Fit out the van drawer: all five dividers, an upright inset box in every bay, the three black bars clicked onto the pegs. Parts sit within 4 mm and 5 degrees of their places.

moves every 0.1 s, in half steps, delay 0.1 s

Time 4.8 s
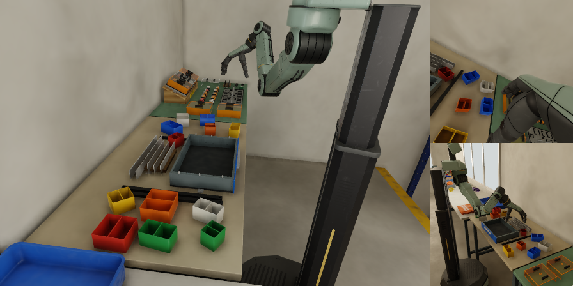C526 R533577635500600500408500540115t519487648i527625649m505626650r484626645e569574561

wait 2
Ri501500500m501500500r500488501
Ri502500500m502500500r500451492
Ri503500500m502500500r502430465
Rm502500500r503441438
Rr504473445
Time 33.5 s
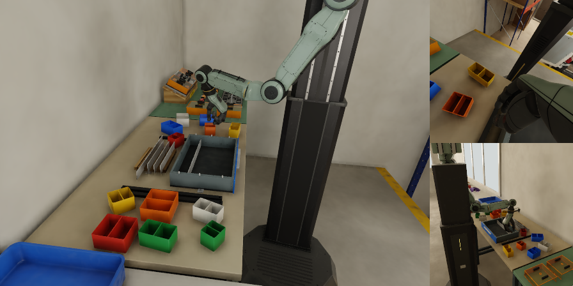C526 R505629591469592524594533493013t519540649i531572650m508572650r487548579e568572534

B499500491
B501500479
B500500471
R501500504 B500500474
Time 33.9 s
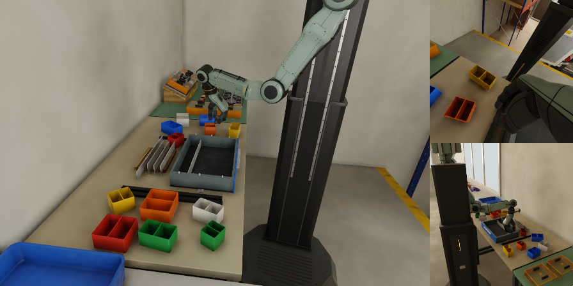C526 R507629595470592526594533489013t519540649i531572650m508572650r487548579e569572537

hold
R500500500
hold
hold
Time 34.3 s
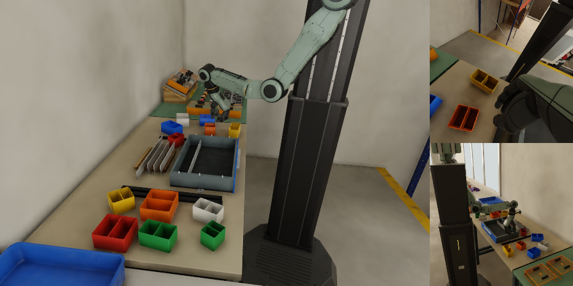C526 R510629600471592526593533486013t519540649i531572650m508572650r487548579e569572539

hold
hold
R492500495499488498500
R481502483499476498500
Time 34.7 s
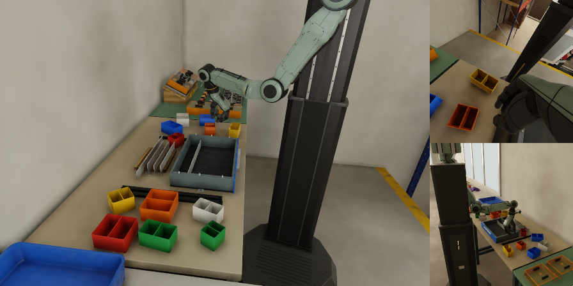C526 R509629600471592526593533487013t519540649i531572650m508572650r487548579e569572539

R470502475497464497500
R462502471496452495500
R454502468498444494500
R454504466498442494500
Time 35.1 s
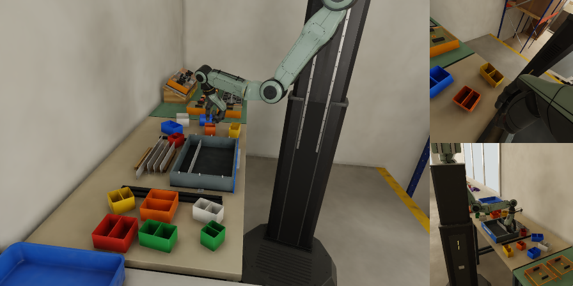C526 R502630593468594514594530516013t519540649i531572650m508572650r487548579e568573536

R453504464497442492500
R450504463499440492500
R449502463502440493500
R448502461501440496500
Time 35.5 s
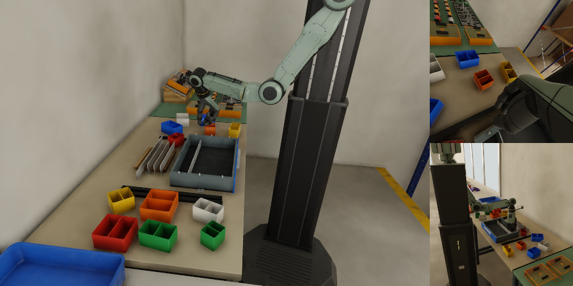C526 R491631585471596499579525556013t519540649i531572650m508572650r487548579e566572532

R450504463502440495500
R450504463502442493500
R450504461502442495500
R448502461505440496500
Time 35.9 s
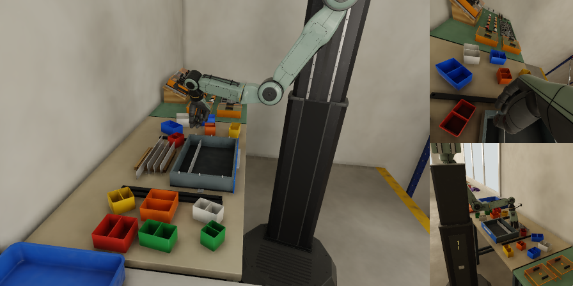C526 R480632576479597488547521586013t519540649i531572650m508572650r487548579e564572529

R450504461505440496500
R449502459505440496500
R449504459505440496500
R447504459506442498500
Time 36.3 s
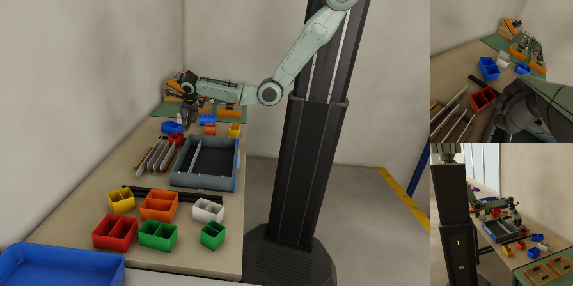C526 R469633567490598485504516599013t519540649i531572650m508572650r487548579e562572526

R447502459506442500500
R449502459506440500500
R451502458506440500500
R452504460507440502500
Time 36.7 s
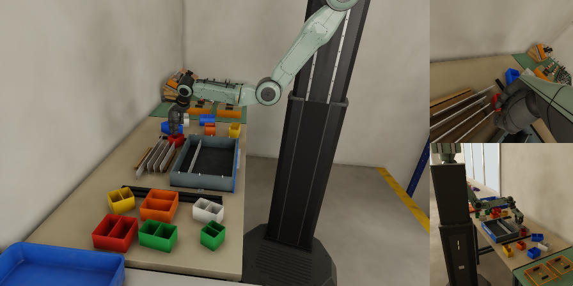C526 R458633558499599487460511591013t519540649i531572650m508572650r487548579e560571524

R451504458505440502500
R449504459505442502500
R449502459506442504500
R451504458506440504500
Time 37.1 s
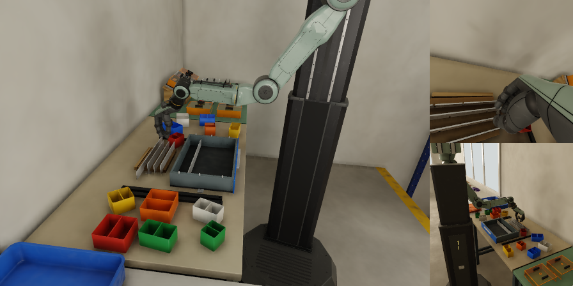C526 R447634549503600493424507565013t519540649i531572650m508572650r487548579e556569523

R452504460505440507500
R454506461505442507500
R463510469502454506500
R471512479501466504500
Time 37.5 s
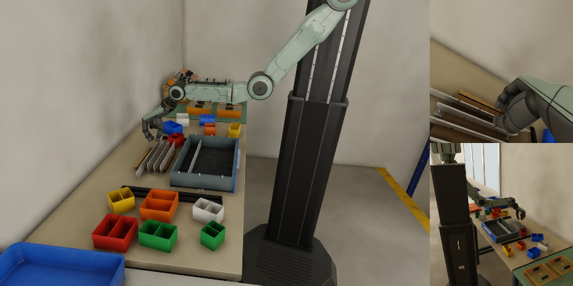C526 R437636540502600500403502526013t519540649i531572650m508572650r487548579e551565524

R483510487499480504500
R491504493499490503500
hold
R500500500498498501500
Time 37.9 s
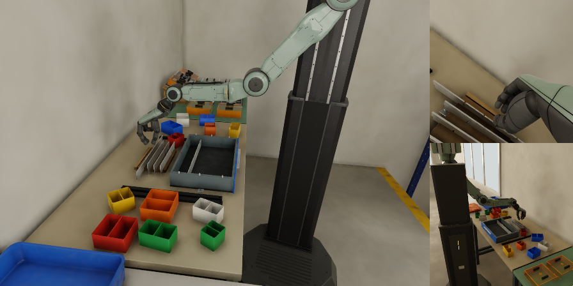C526 R433638537500600500401500512013t519540649i531572650m508572650r487548579e547562525

hold
R500500500
hold
hold
hold
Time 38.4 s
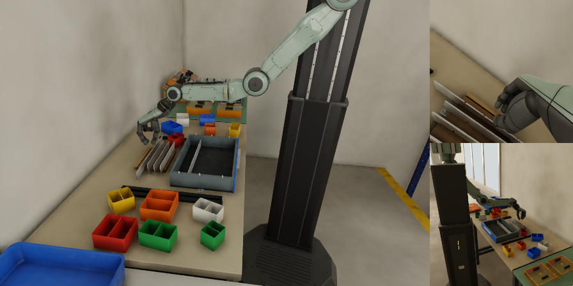C526 R433638537500600500401500511013t519540649i531572650m508572650r487548579e546562525

hold
hold
R501500502
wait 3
R504530501
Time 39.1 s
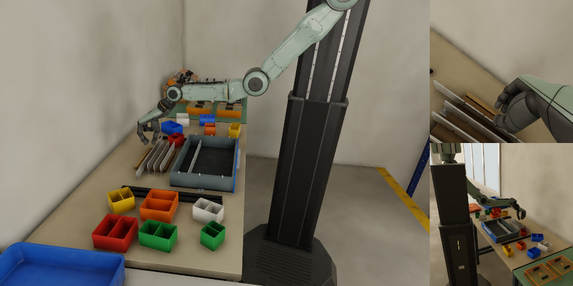C526 R433638538500600500401500511013t519540649i531572650m508572650r487548579e546562525

R509558501
R508558499503500501500
R502542499
R500530500500500500500
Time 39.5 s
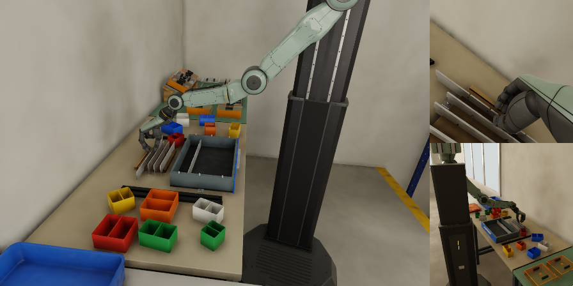C526 R434648538500600500401500511013t519540649i531572650m508572650r487548579e545561525

R501520502
R503510501
Rt500498500
R504504499t500497500
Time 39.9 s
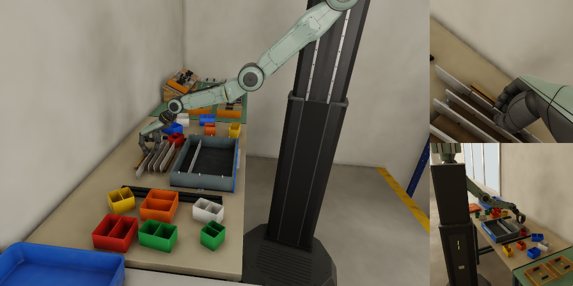C526 R434652538500600500401500511010t519543648i531572650m508572650r487548579e541558526

hold
Rt500495501
Rt500497501i500498500m500498500
Rt500501501i500495500m500495500
Rt500502501i500495500
Rt500503501i500494500m500495500
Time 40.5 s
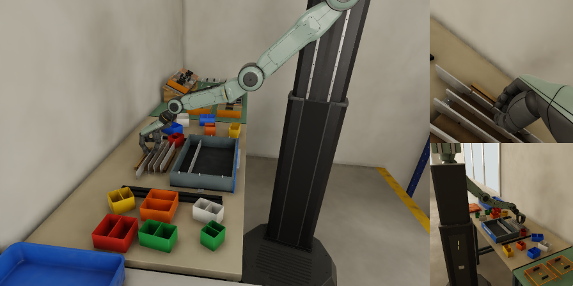C526 R434652538500600500401500511006t520544648i531569650m508569650r487548579e541558526

Rt500503500i500494500m500495500
Rt500504500i500499500m500499500
Rt500503499i499497499m500498499
R502498499t501508497i499495497m499496497r500501498
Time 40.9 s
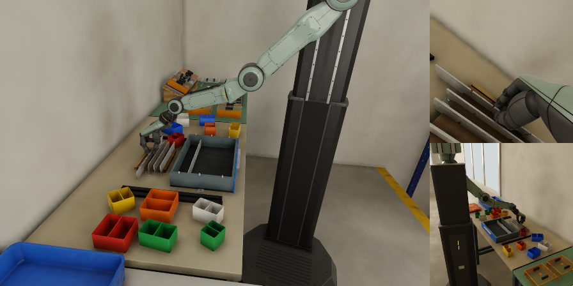C526 R434652538500600500401500511000t520547649i531566651m509566650r487548579e541558526

R500492500t501514494i498491496m499492496r500500496
R500486500t502515494i498490496m499492496
R500478500i498491497r500500497
R500464500r500500497
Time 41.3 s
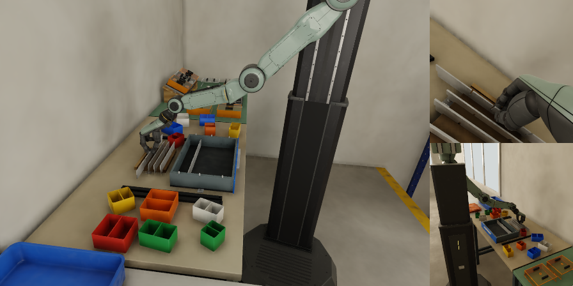C526 R434650538500600500401500511000t520548648i531565650m508565649r487548576e543559526

R500450500r500500497
R502436499r500501497
R500428500r500501497
R500436500
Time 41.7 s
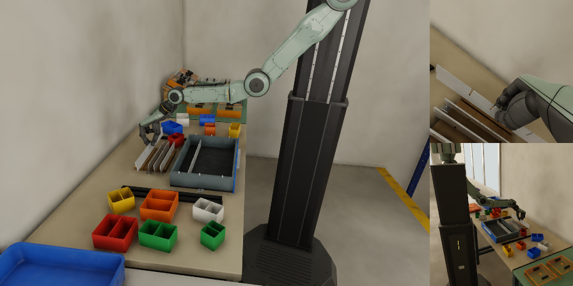C526 R434639538500600500401500511000t520549648i531565650m508565649r487549572e548563525

R500448500r500501497
R500472500
hold
Rt501513496r500501498
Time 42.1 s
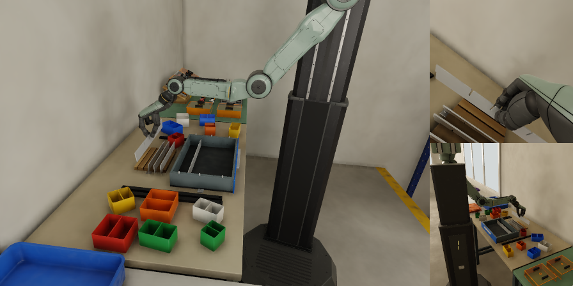C526 R435630538500600500401500511000t520549648i531565650m508565649r486550569e550564525

hold
R502498499
R516498498
R535498496
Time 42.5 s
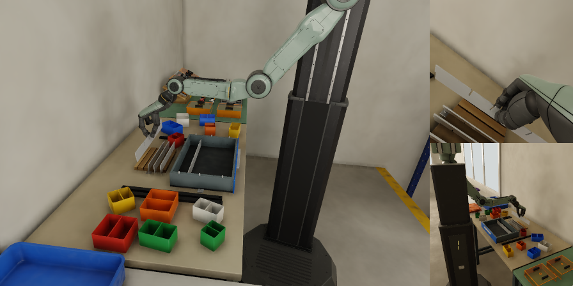C526 R435630538500600500401500511000t519548648i531565650m508565649r486551567e550564525

R559498492
R577500489
R594500490501500502500
R602500489
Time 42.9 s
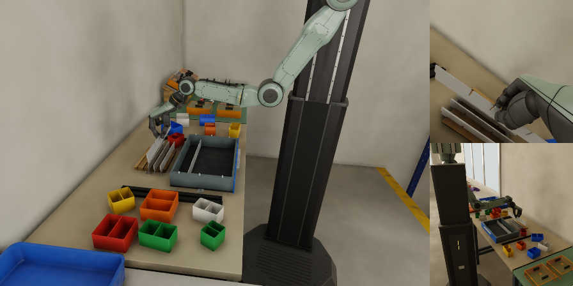C526 R449630536499600500401499511000t519549648i531565650m508565649r486551567e562572523

R606500487
R606500487500500500500
R606502487
R606502487499500503500
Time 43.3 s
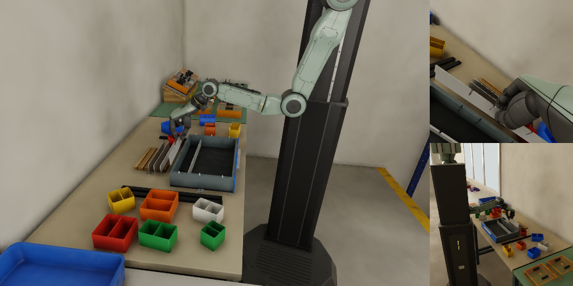C526 R472629533498600501401498511000t519548648i531565650m508565649r486551567e585581519

R606502487
R606502487501500502500
R606504487501498502500
R602508489501498502500
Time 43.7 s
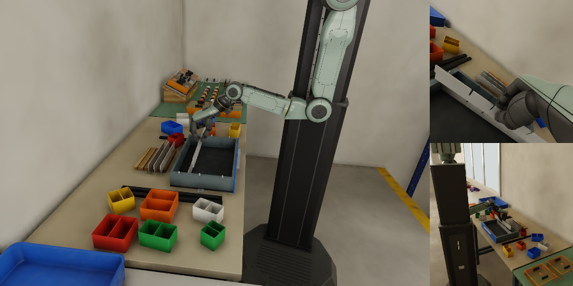C526 R495630530495600501401495511000t519548648i531565650m508565649r486551567e609584514

R581510490499500503500
R559512494
R535510496500500500500
R518508498
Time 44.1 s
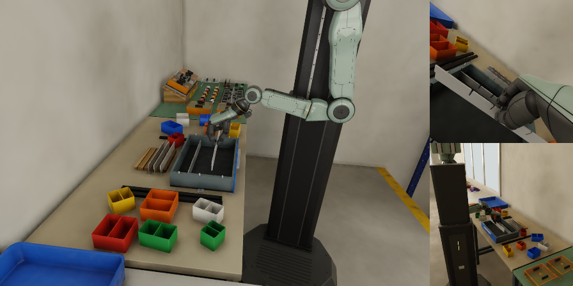C526 R511632528493600501401493511000t519548648i531565650m508565649r486551567e628581510

R508502499500500500500
R502500499
hold
hold
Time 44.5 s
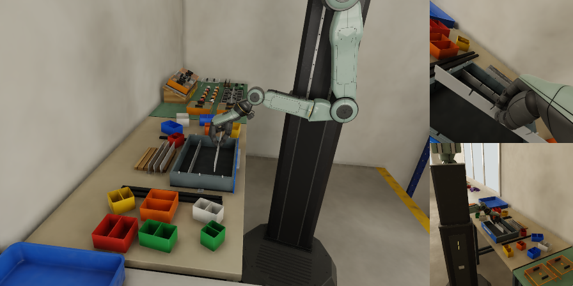C526 R513633528493600501401492511000t519548648i531565650m508565649r486551567e631581509

R501514502494502496500
R501526504487502492500
R500522506490502489500
R498510507495502487500
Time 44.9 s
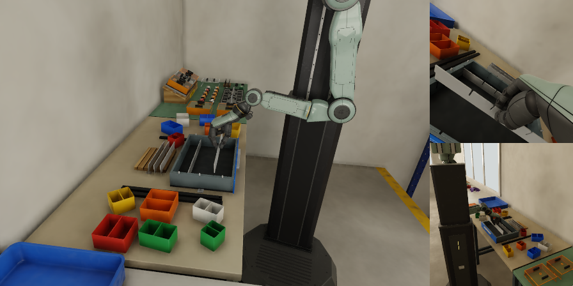C526 R513636528497600495401497512000t519548648i531564650m508565649r486551567e629581509

R497508503503500490500
R497514499508500493500
R499520496508500497500
R501524497
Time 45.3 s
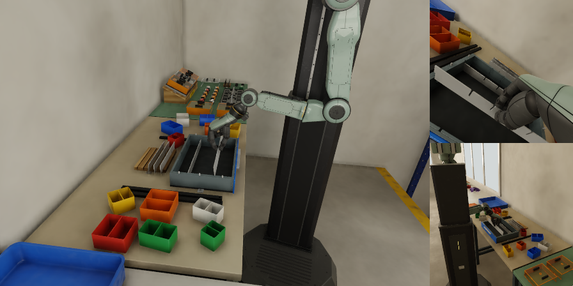C526 R513639529503600498401504513000t519548648i531565650m508565649r486551567e625582510

R502520499
R500512500
R498506501
R496504501
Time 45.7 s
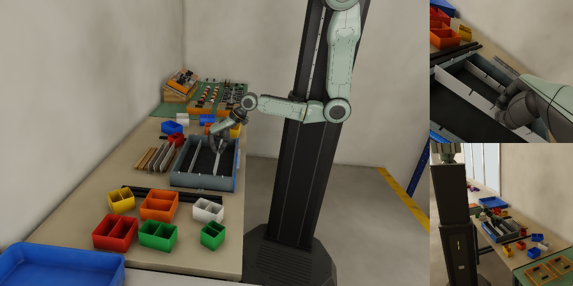C526 R513643529503600498401503513000t519548648i531564650m508565649r486551567e625582510

R496506499
R494508500
hold
R496500499
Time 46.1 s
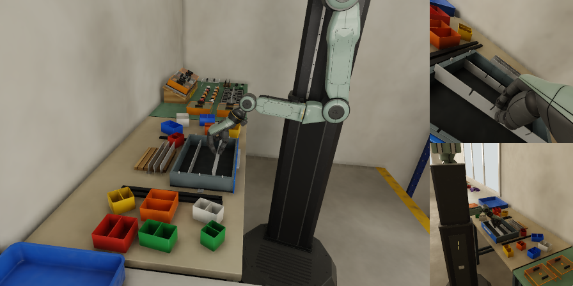C526 R512644529503600498401503513000t519548648i531564650m508565649r486551567e624582511

R498502501t501515494m500494497r500501500
R500502500
hold
hold
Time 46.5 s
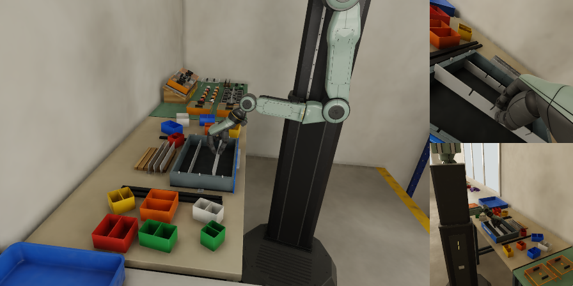C526 R512644529503600498401503513000t519548648i531564650m509564649r486552567e624582511

R504500499502500518500
R508500499505500537500
R510498499504502541500
R508498499502502525500
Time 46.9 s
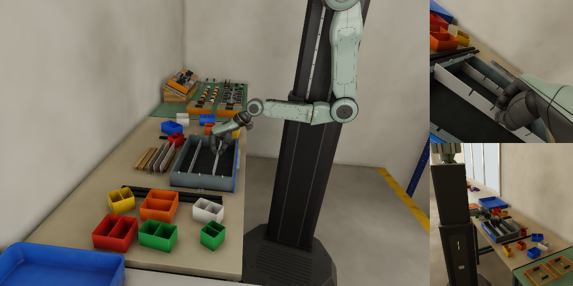C526 R512644529486599500402486513000t519548648i531564650m509564649r486552567e631581509

R504500501
R502502499500498500500
R502502499502498499500
R504500499502498499500
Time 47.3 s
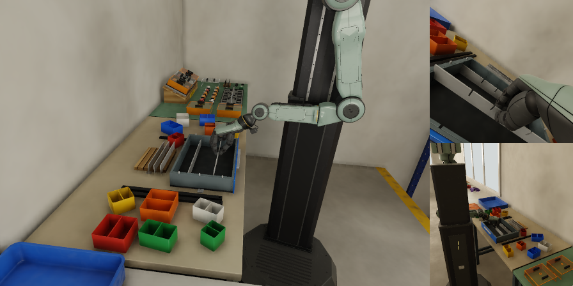C526 R513644529479598501403479513000t519548648i531564650m509565649r486552567e637579507

hold
R500500500501500496500
R496500501500502494500
hold
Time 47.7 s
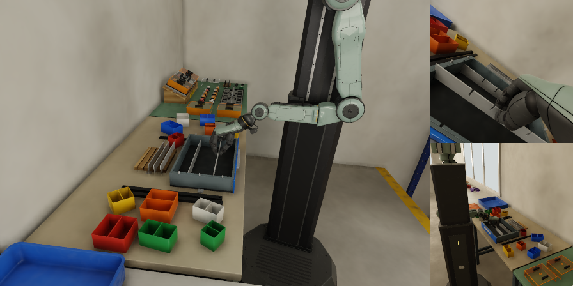C526 R513644529481598502403481512000t519548648i531564650m509565649r486552567e636579507

R498500501499500498500
R500500500
hold
hold
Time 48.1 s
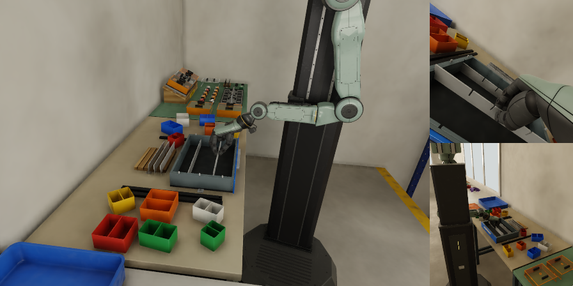C526 R513644529483598502402483513000t519548648i531564650m509565649r486552567e635580508

R497504499497500491500
R494506500496500482500
R497506503497500491500
R501506504499500503500
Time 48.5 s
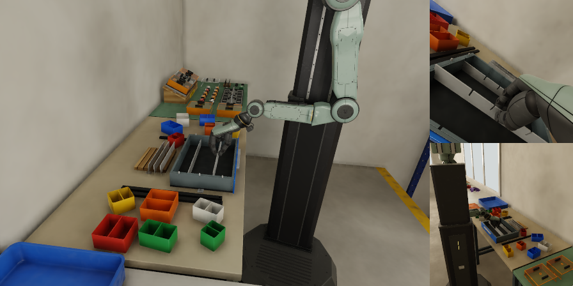C526 R512645529490600500401490513000t519548648i531564650m509565649r486552567e632581509

R501508502502500506500
R501512497505500502500
R499518498
R499520498
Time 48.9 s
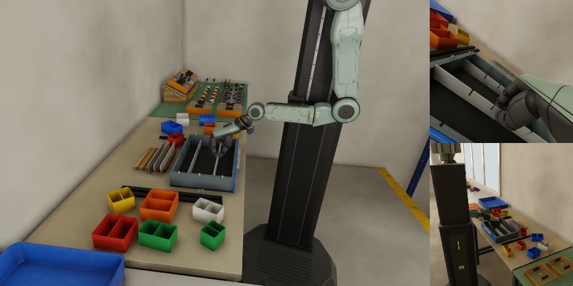C526 R513648529488599502402488513000t519548648i531564650m509565649r486552567e632580508

R500516500
R500512500
R500506500
hold
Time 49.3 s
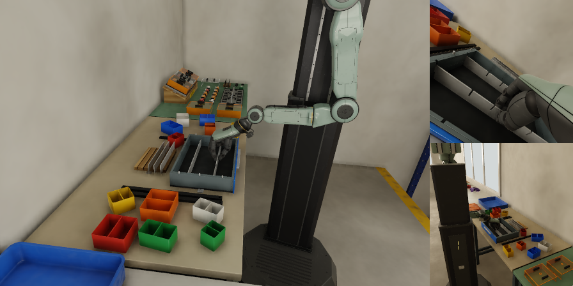C526 R513651529488599502402488513000t519548648i531564650m509565649r486552567e632581509

hold
R500502500t501507498i499496499m499497499
Rt500501500i500499500m500499500
Rt500499500i500501500m500501500
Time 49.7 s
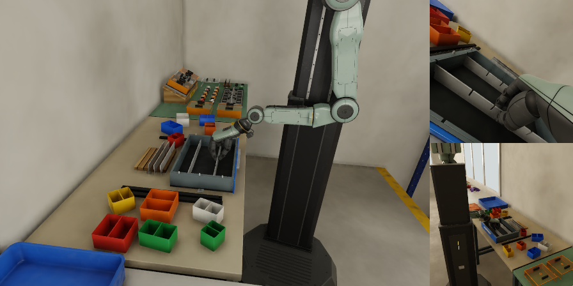C526 R513651529487599502402487513000t519548648i531564650m509565650r486552567e632581509

hold
Rt500500499i500501500m500501500
Rt500499500i500502500m500502500
Rt500495500i500506500m500506500r500500501
